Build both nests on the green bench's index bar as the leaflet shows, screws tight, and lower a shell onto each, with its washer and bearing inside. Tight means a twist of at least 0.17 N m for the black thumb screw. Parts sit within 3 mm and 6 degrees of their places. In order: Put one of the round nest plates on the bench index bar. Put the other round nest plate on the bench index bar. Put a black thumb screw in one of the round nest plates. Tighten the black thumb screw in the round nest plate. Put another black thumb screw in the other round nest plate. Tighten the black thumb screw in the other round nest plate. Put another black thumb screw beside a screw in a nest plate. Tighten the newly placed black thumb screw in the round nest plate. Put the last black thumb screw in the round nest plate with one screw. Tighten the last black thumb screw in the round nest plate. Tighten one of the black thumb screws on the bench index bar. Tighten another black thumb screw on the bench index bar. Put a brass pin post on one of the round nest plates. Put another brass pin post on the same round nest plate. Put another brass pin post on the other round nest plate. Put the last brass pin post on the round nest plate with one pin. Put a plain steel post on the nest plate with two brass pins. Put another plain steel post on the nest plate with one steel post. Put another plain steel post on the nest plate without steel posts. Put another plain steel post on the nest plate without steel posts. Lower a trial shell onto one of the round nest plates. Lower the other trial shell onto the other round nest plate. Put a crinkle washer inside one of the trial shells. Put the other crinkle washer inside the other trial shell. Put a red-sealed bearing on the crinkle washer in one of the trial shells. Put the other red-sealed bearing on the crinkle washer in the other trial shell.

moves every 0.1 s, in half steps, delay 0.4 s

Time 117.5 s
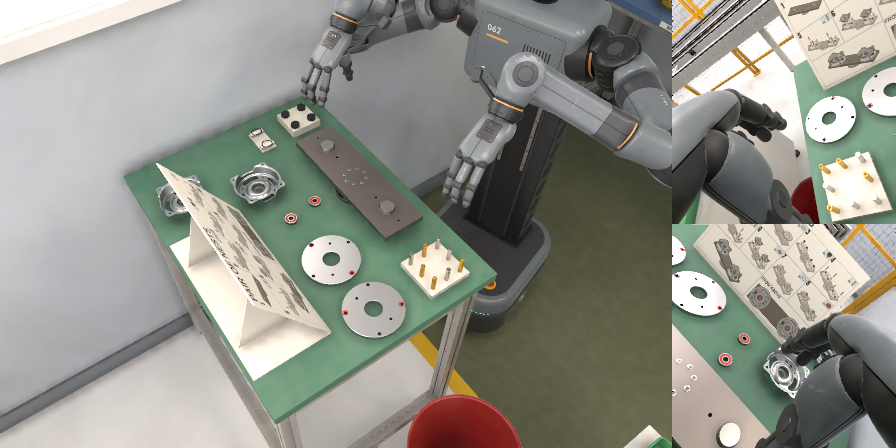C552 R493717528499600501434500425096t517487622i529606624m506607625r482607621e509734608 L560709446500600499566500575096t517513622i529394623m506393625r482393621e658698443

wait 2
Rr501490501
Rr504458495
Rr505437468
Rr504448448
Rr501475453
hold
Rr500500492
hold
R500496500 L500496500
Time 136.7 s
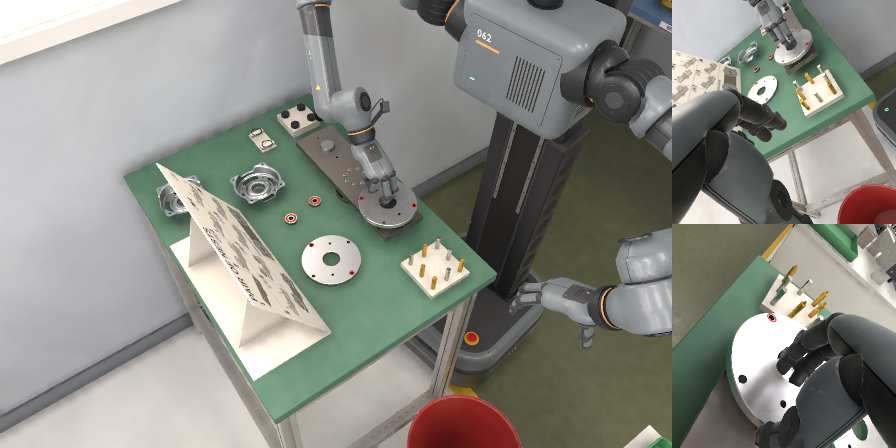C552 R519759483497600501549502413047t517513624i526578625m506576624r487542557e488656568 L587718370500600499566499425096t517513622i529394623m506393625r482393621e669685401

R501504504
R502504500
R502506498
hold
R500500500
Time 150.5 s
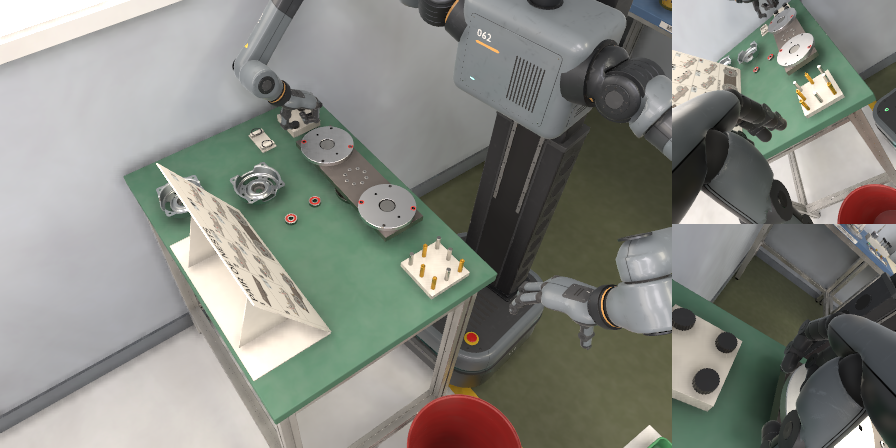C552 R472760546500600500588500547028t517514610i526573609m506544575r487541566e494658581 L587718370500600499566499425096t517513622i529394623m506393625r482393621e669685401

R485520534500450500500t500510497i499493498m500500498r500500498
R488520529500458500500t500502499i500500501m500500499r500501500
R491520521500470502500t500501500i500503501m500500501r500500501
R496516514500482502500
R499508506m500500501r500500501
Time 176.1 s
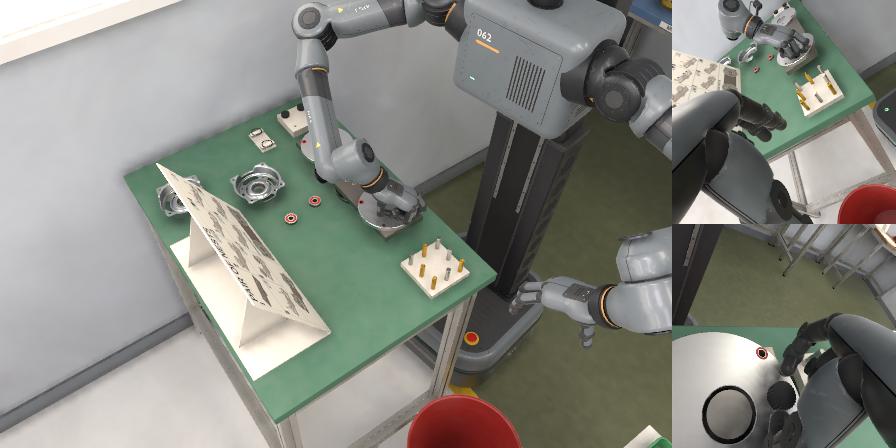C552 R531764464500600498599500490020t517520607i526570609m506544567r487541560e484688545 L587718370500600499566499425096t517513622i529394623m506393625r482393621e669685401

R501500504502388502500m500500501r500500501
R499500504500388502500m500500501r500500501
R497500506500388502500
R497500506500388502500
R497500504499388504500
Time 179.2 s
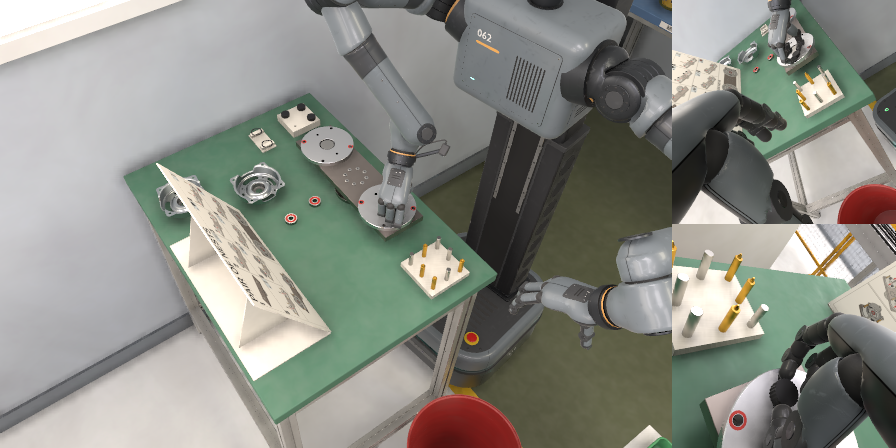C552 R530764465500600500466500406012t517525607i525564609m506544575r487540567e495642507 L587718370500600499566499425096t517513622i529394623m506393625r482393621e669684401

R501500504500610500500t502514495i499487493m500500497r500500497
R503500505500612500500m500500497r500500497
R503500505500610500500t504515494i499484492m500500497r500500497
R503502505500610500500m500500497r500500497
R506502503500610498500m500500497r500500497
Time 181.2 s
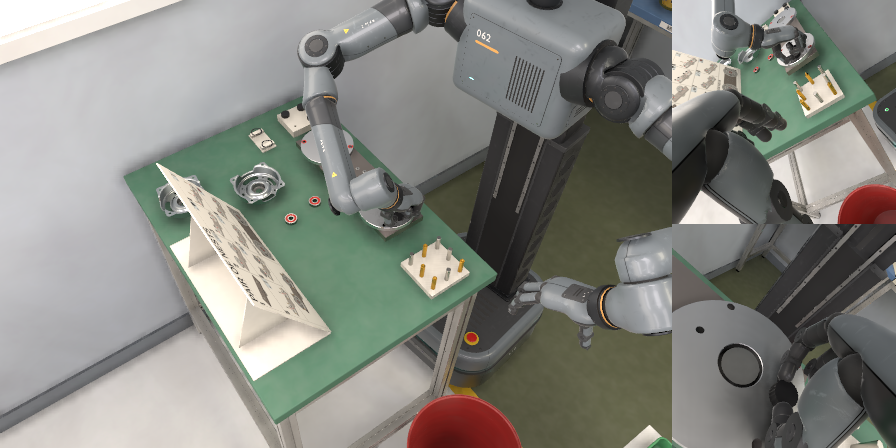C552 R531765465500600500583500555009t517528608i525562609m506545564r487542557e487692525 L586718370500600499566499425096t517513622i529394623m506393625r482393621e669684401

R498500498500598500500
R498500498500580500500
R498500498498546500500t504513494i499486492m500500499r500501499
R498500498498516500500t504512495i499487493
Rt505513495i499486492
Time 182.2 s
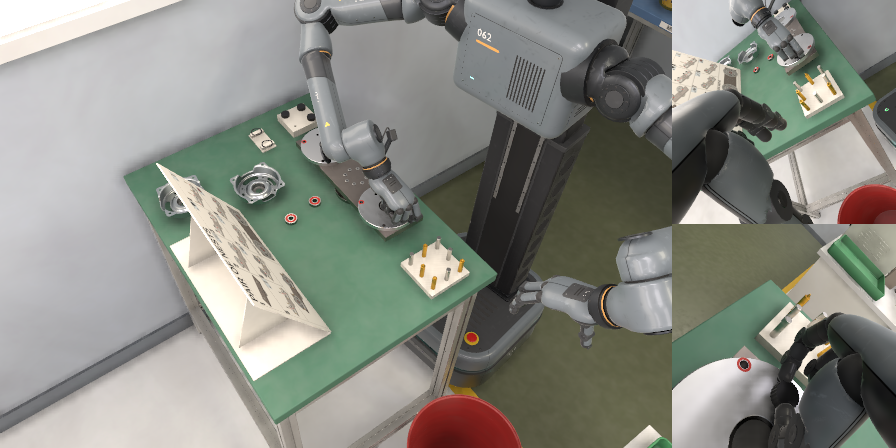C552 R530764465500600498567499426009t515528608i525562609m506545563r486543556e485685558 L587718370500600499566499425096t517513622i529394623m506393625r482393621e669684401

Rt500498500i500502500
Rt499497500i500503500
R500500500500494500500t500495500i501507500m500500502r500499502
R500498500500470500500t502494501m500499506r500499505
R502498500502442500500t502497500m500500507r500499505
R502498500502418500500t502500499m500500506r500499505
R504498501500406500500t501502499m500500506r500499505
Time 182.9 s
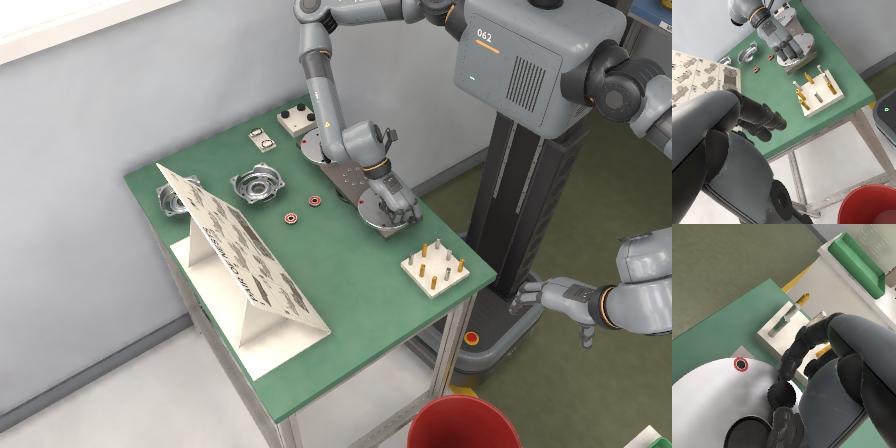C552 R530764464499600499567500426014t514524608i526565609m506545563r486543556e485685557 L587718370500600499566499425096t517513622i529394623m506393625r482393621e669684401

R504498499500412498500r500499505
R502500500500426500500m500499503
R502500502502456500500
Rm500500501
hold
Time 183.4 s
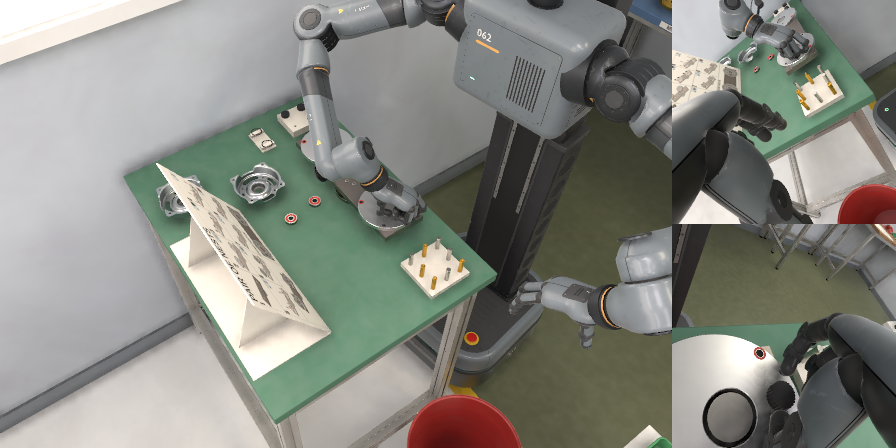C552 R530764464500600498598500482020t517521608i526570609m506544572r487541564e485690547 L587718370500600499566499425096t517513622i529394623m506393625r482393621e669684401

hold
R498504500t501503500i500497500
R500506498t500505500i499494500
hold
Rt500503500i499494500
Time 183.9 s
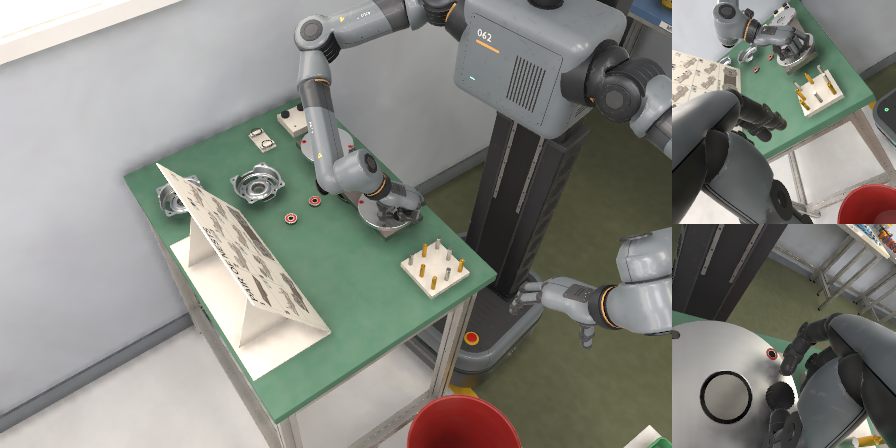C552 R531764464500600499600500508019t517522608i526570609m506544575r487540566e485691538 L587718370500600499566499425096t517513622i529394623m506393625r482393621e669684401

Rt500497500i499494500
Ri499494500
Rt501502499i500497498
R498500500498502500500t501510497i499493495m500500497r500500498
R496500499498520500500t502515495i499489492r500500497
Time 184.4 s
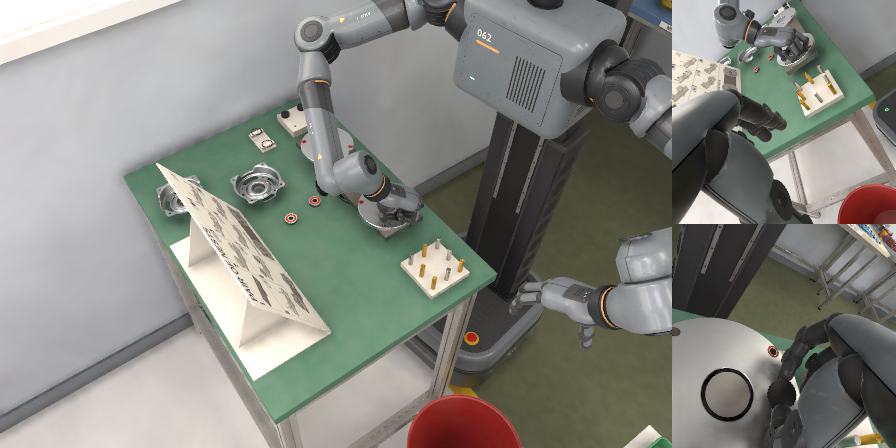C552 R531765464500600499600500508012t517526608i525563610m506544575r487540566e485692538 L587718370500600499566499425096t517513622i529394623m506393625r482393621e669684401

R498500500500540500500t501512496i499489493m500500497
R498500500500556500500t502513496i499486493m500500497r500500497
R498500500500564500500t504514495i499485492m500500497r500500497
R498500500500566500500t506515494i499484491m500500497
R496500499500566500500m500500497r500500497
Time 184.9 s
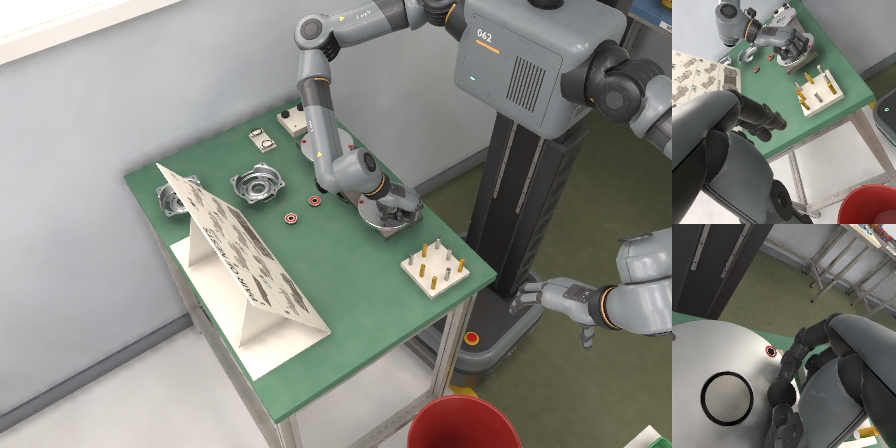C552 R531765464500600499600500498010t516527607i525562609m506544572r487541564e485692540 L587718370500600499566499425096t517513622i529394623m506393625r482393621e669684401

R496500499500560500500m500500497
R496500499500550500500e498476528
R498500502500530500500m500500497r500501498
R500500502
hold
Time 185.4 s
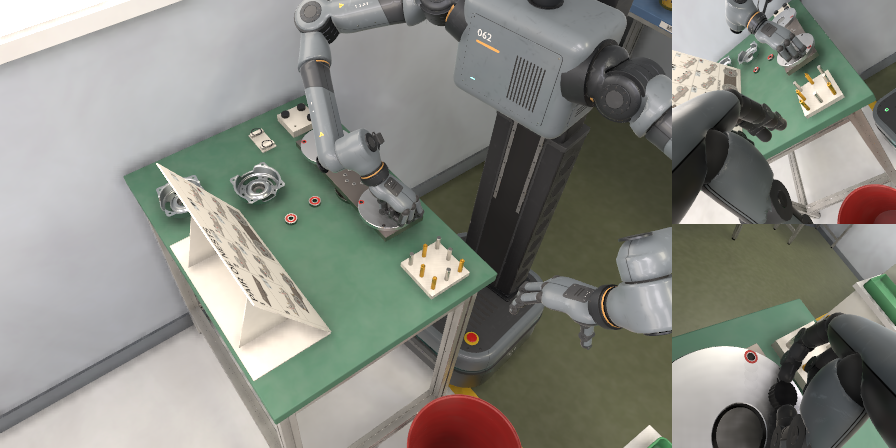C552 R530764464500600499582500443008t513528608i525562609m506544568r487541560e485689553 L587718370500600499566499425096t517513622i529394623m506393625r482393621e669684401

Rt509514493m500501499r500501499
Rt507511496i499488493
Rt503504499i500495498m500499500
Rt500499500i500501500m500499501r500499501
Rt500498500
R500498502t500497500i500502500
Rt500497501i500502500
R500500500500496500500t501494500i500507499m500500501r500500501
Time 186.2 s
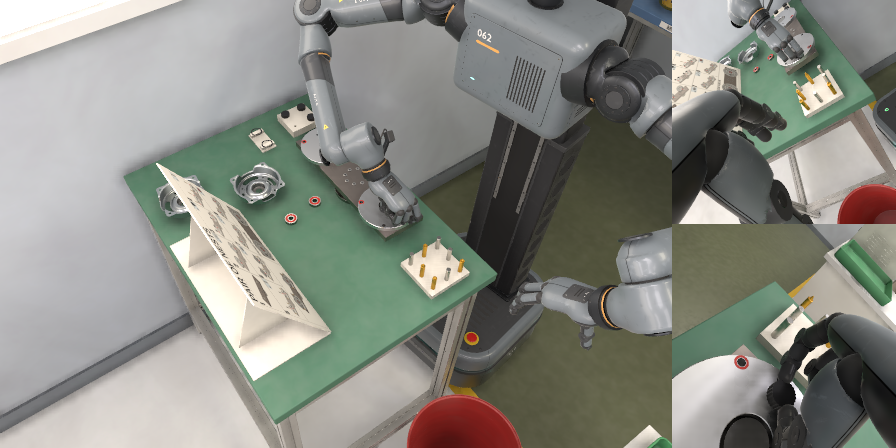C552 R530764464499600499571500429008t511528608i525561609m506544564r487542557e485686556 L587718370500600499566499425096t517513622i529394623m506393625r482393621e669684401

R500498500500472500500t504495500i501509499m500500505r500499504
R502496500500444500500t505498499i501506499m500500506r500499506
R502498498500422500500i500502500m500500506r500499506
R504500499500412500500t503501500m500500505r500500504
R504500499500416500500m500500504r500500503
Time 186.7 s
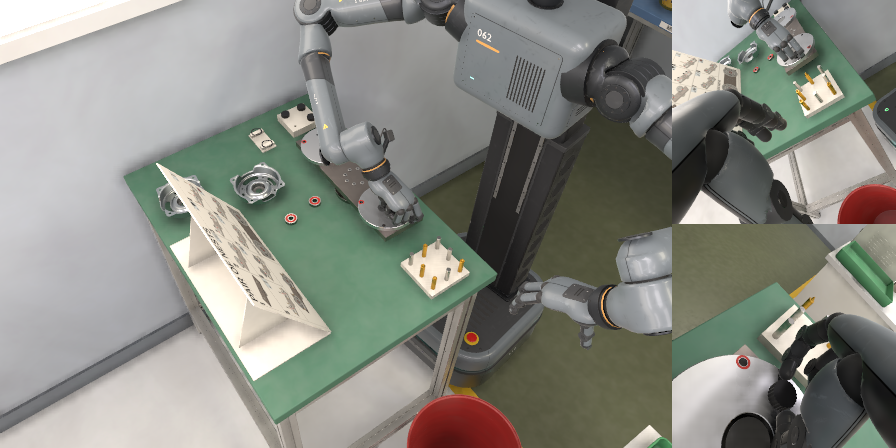C552 R530764464499600499573500432016t512523608i526567609m506544565r487541559e485686556 L587718370500600499566499425096t517513622i529394623m506393625r482393621e669684401

R502498500500430500500
R502500502500460500500
Rm500500501
R500500500
hold
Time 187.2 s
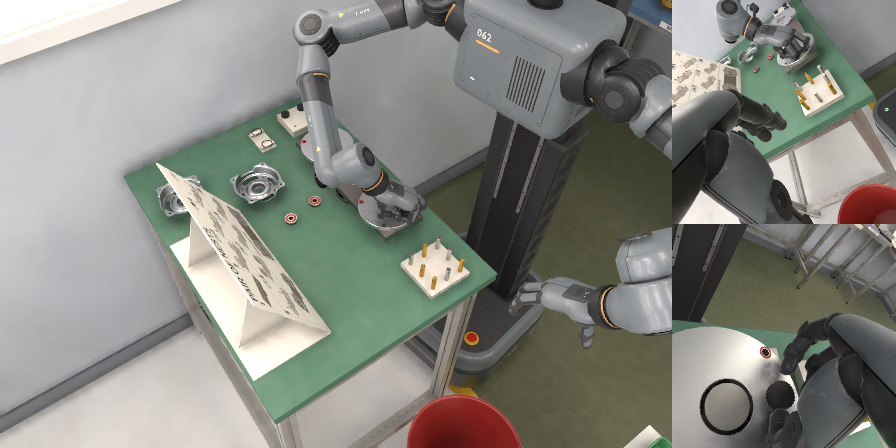C552 R531764464500600498600500496019t517522608i526571609m506544574r487540566e485691543 L587718370500600499566499425096t517513622i529394623m506393625r482393621e669684401

Rt500502500i500497500
R500502500t500505500i500495500
R500504500
R500504502i500495500
Rt500497500i500495500
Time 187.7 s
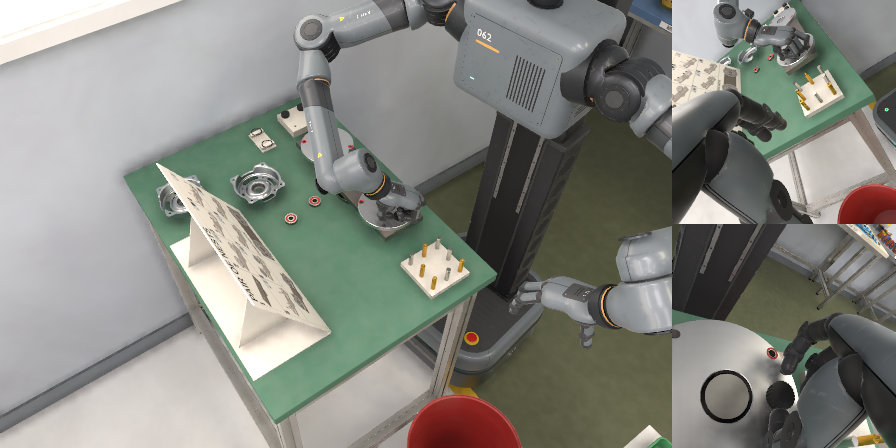C552 R531764464500600499600500508019t517522608i526571609m506544575r487540567e485691538 L587718370500600499566499425096t517513622i529394623m506393625r482393621e669684401

Ri499495500
Ri499495500
Rt501505498i500496498m500500499r500500499
R498500500500502500500t501512496i499491495m500500497r500500497
R496500499500518500500t502517494i499488492
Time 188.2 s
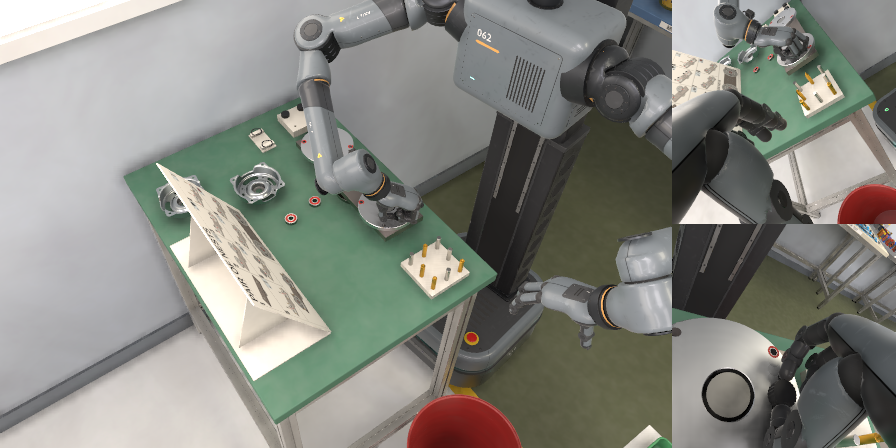C552 R531765464500600499600500508012t517525608i525563609m506544575r487540567e485691538 L587718370500600499566499425096t517513622i529394623m506393625r482393621e669684401

R498500500500538500500t501512496i499489494m500500497r500500497
R498500498500556500500t502509497i499490495m500500497r500500497
R498500498500566500500t504510496i499489493m500500497r500500497
R496502497500568500500t506512495i499487492m500500497r500500497
R496502499500568500500i499486492m500500497r500500497
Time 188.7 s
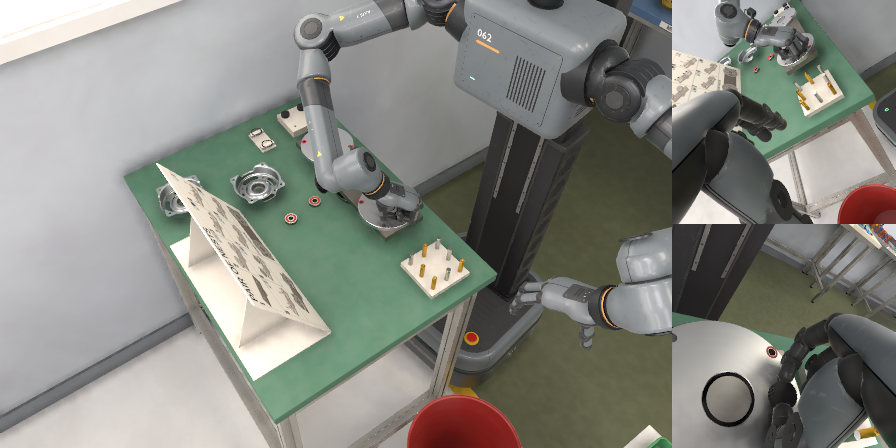C552 R531765464500600499600500498009t516527607i525562609m506544572r487540564e485691540 L587718370500600499566499425096t517513622i529394623m506393625r482393621e669684401

R498500502500562500500m500500497
R499500504500552500500t507512495m500500497r500501498
R501500504500530498500m500500497r500501498
hold
R503500506500502500500
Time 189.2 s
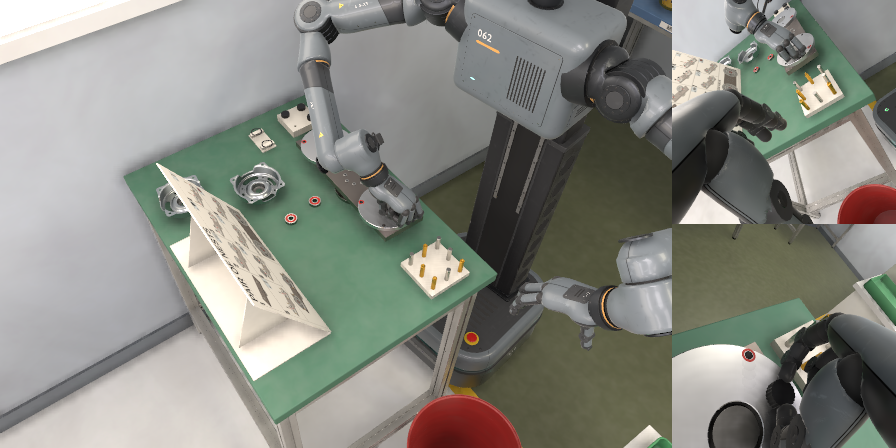C552 R530764464499600499582500443008t513528607i525562608m506544568r487540559e485688553 L587718369500600500566500425096t517513622i529394623m506393625r482393621e669684401

Rt509512494m500501499r500502499
hold
Rt506509496i499490494r500501500
Rt503503499i500496498r500499500
Rt500499500i500501500m500499501r500498501
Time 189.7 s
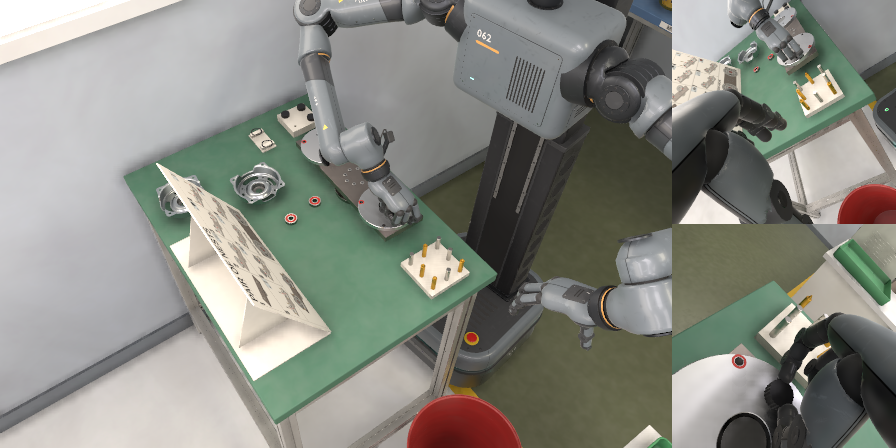C552 R529764463499600499570500429007t512529607i525561608m506544564r487541557e485686556 L587718369500600500566499425096t517513622i529394623m506393625r482393621e669684401

Rt500498500
Rt500497500i500502500
Rt501497500i500502500
Rt501494501i500506500m500500501r500500501
Rt504494501i501507500m500500505r500499505
Rt504497500m500499507r500499506
Rm500499507r500499506
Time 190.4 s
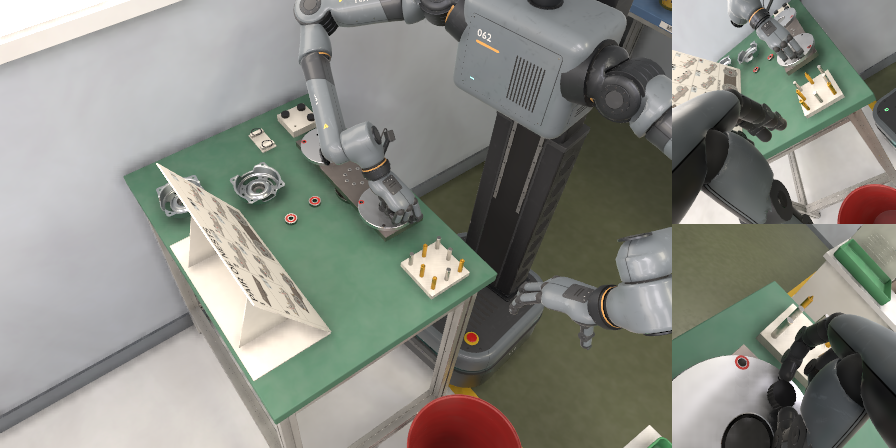C552 R530764464499600499570500429011t511527607i525564609m506544565r487541557e485686557 L587718370500600499566499425096t517513622i529394623m506393625r482393621e669684401

R500500500t502501499m500500505r500500505
Rm500501503
Rm500501502
Rt501500500
hold
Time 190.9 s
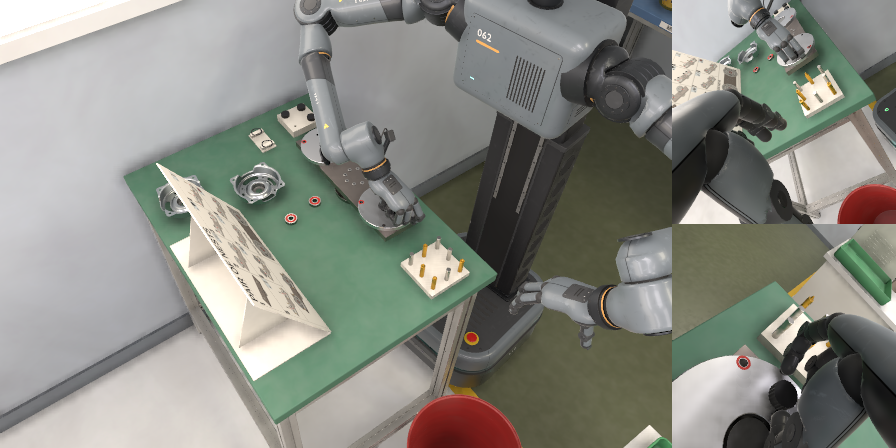C552 R530764464499600499570500429019t516521608i526571609m506543572r487540564e485686557 L587718370500600499566499425096t517513622i529394623m506393625r482393621e669684401

R500500500
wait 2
R500500500500456500500
R502498500500416500500
R502496498498434500500
R501498496500474500500
hold
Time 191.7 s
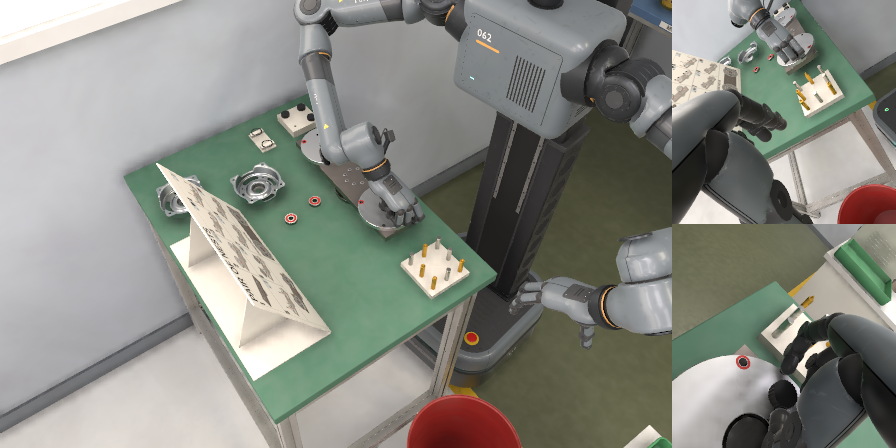C552 R530765464499600499573500431019t517522607i526571609m506544574r487540566e485686557 L587718370500600499566499425096t517513622i529394623m506393625r482393621e669684401

R502500502
hold
hold
Rt500505500i500495500
R500502500
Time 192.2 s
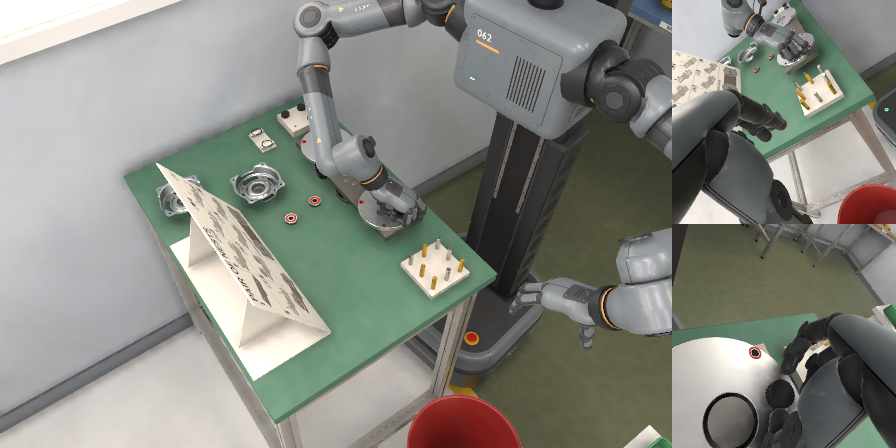C552 R530764464499600499593500464019t517522607i526571609m506544574r487540566e485690549 L587718370500600499566499425096t517513622i529394623m506393625r482393621e669684401

Ri500495500
Rt500501500i500495500
Rt500497500i499495500
Ri499495500
Rt501501500i500498499
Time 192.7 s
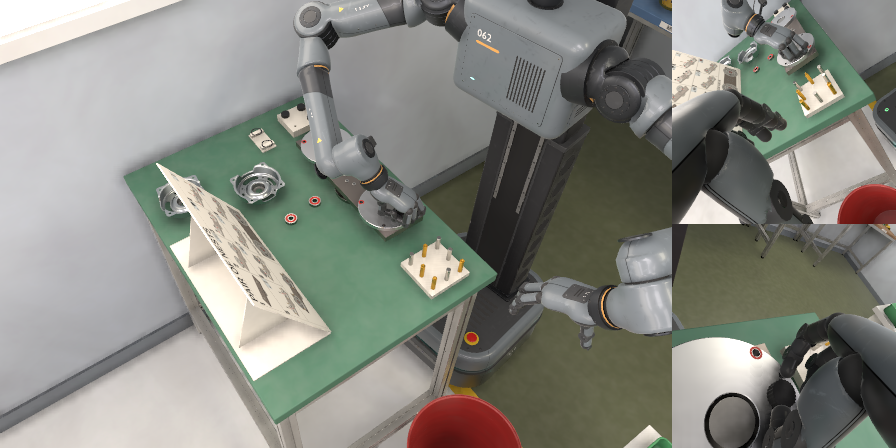C552 R530764464499600499593500463013t517525607i526567609m506544574r487540566e485690549 L587718370500600499566499425096t517513622i529394623m506393625r482393621e669684401

R500502500500502500500t501509498i500493496m500500498r500501498
R498500500500514500500t501515495i499489493m500500497r500500497
R498500502500530500500t501515495i499487493
R498500502500540500500t502516494i499485492m500500497r500500497
R498500500500546500500m500500497r500500497
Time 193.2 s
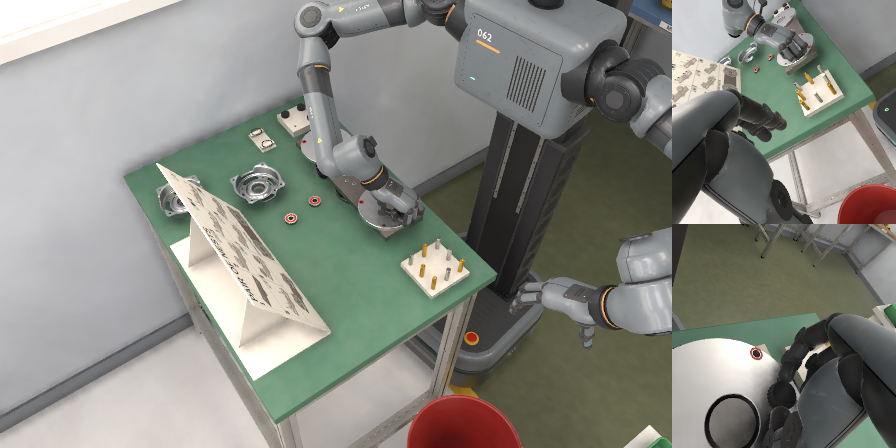C552 R530764464499600499593500463012t517524607i525562609m506544574r487540566e485690549 L587718370500600499566499425096t517513622i529394623m506393625r482393621e669684401

R496500497500544500500m500500497
R496500497498536500500t507515494m500500497r500500497
R496500497498522500500e499486508
Rt509515494m500500497r500501497
hold
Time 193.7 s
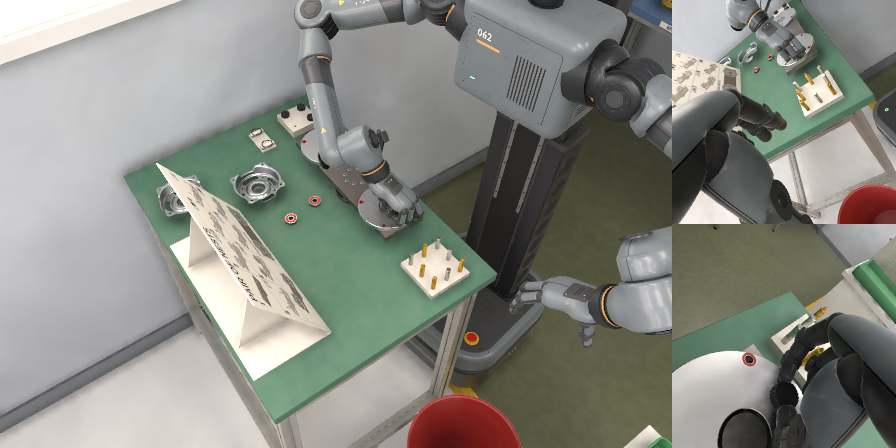C552 R530764465499600499577500436008t512528607i525562609m506544570r487540561e485687555 L587718370500600499566499425096t517513622i529394623m506393625r482393621e669684401

Rt510515493m500500497r500501498
Rt507511496i499488494
Rt503504499i500496498m500500501r500500501
Rt500499500i500501500
Rt500498500
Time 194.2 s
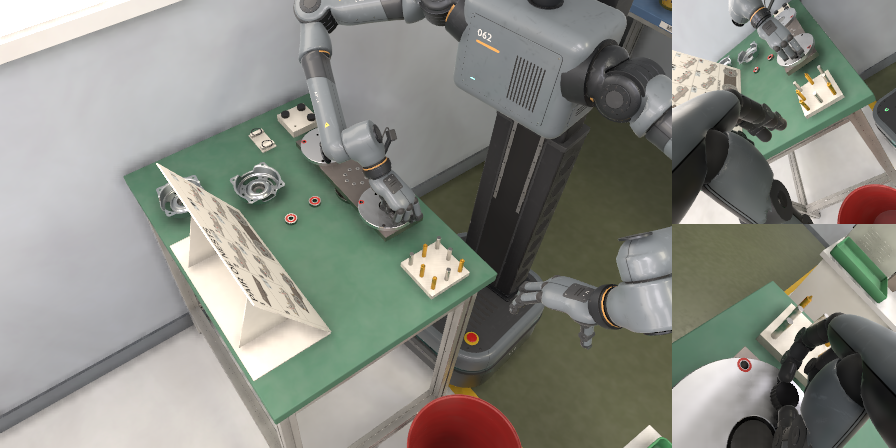C552 R530764465500600498569499427008t511528608i525562609m506544565r487541558e485685557 L587718370500600499566499425096t517513622i529394623m506393625r482393621e669684401

Rt500497500i500502500
Rt500497500i500503500
Rt501494501i501507500m500500501r500499501
R500500500t503496500i501507500m500500505r500499504
Rt504498500m500500506r500499506
Rt504500500m500500506r500500506
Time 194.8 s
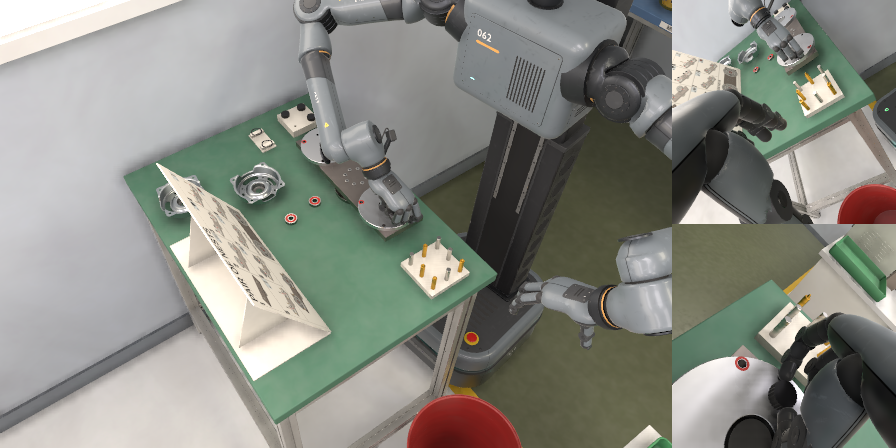C552 R530764464499600498568499427011t511526608i525564609m506544566r487541558e485685557 L587718370500600499566499425096t517513622i529394623m506393625r482393621e669684401

Rm500500504r500500504
Rt502500500
Ri500499500r500500501
Rm500500501r500500501
hold
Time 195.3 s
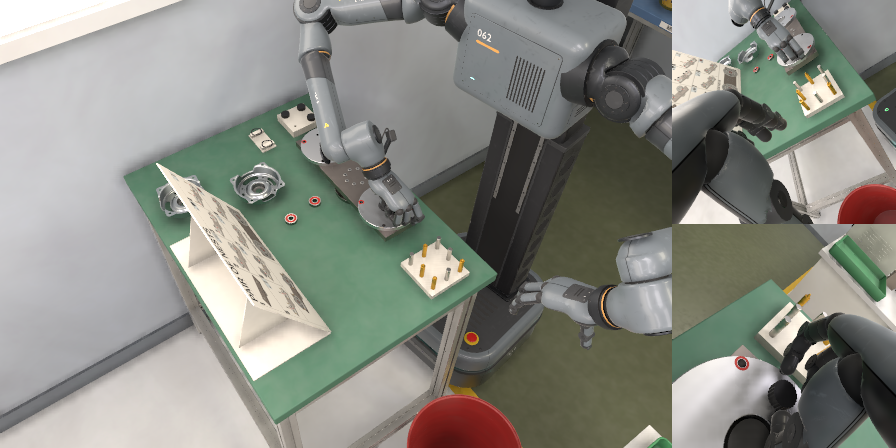C552 R530764464499600498568499427019t516522608i526571609m506544573r487540565e485685557 L587718370500600499566499425096t517513622i529394623m506393625r482393621e669684401

hold
R500500500500478500500
R502498500502454500500
R502498498502438500500
R502498498500430500500
R502500498500432500500
R502500500500444500500
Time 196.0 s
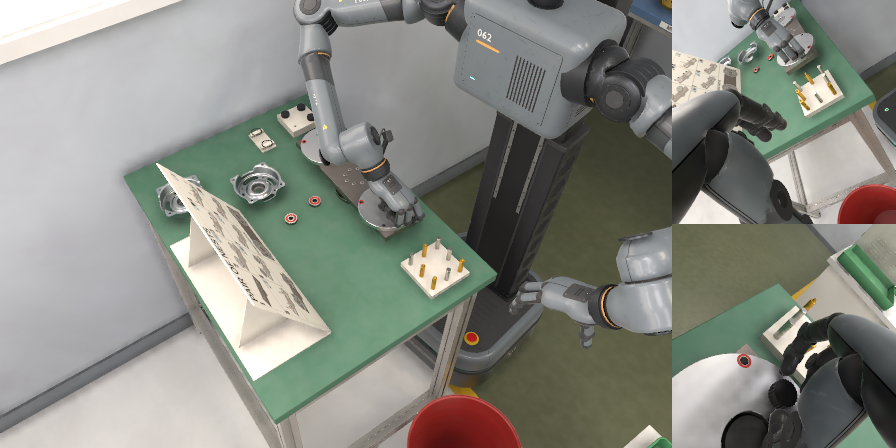C552 R530764464499600499576499435019t517522608i526570609m506544575r487540567e485685556 L587718370500600499566499425096t517513622i529394623m506393625r482393621e669684401

R502498500500468500500
hold
hold
hold
R500502500t500505500i499495500
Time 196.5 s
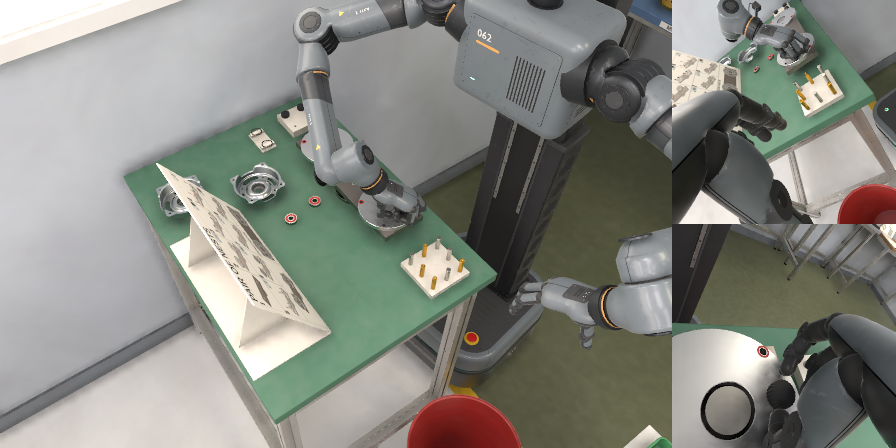C552 R531764464500600499599500485019t517522608i526570609m506544575r487540567e485690544 L587718370500600499566499425096t517513622i529394623m506393625r482393621e669684401

R500504500
Ri499495500
Rt500501500i499495500
Rt500497500i499495500
Ri499495500
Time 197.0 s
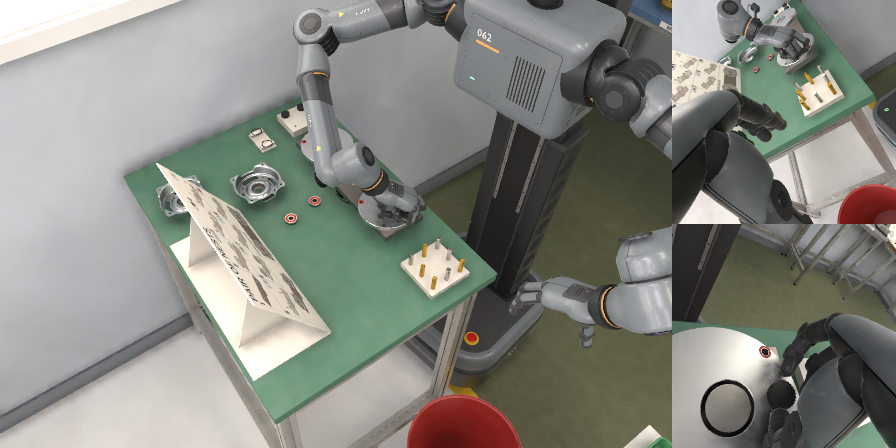C552 R530764464500600499599500487016t517524608i526568609m506544575r487540567e485690543 L587718370500600499566499425096t517513622i529394623m506393625r482393621e669684401

Rt501503499i500497498
R498500500500502500500t501510497i499493495m500500497r500500497
R498500502500518500500t502515495i499489493
R498500502500534500500t501512496m500500497r500500497
R500500502500542500500t502506498i500493496m500500497r500500497
